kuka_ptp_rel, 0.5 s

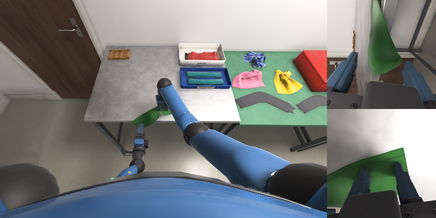R joints -23 32 54 0 -86 8, 577 -6 16, 1 0 -100, 25 -97 0, 44. L joints -35 -25 91 -93 -34 16, 418 129 9, 95 1 -31, -31 0 -95, 80. Torso joints 771. Base. Head 0 60. Camera 96 -1 830, 50 0 -87, 0 -100 0

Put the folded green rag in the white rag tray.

R: PTP_REL {A1 0.08, A2 -0.24, A3 0.81, A4 0.02, A5 -0.54, A6 -0.08}
L: PTP_REL {A1 -5.98, A2 2.49, A3 -3.48, A4 0.76, A5 -9.06, A6 2.64}
L: GRIP(84.5)
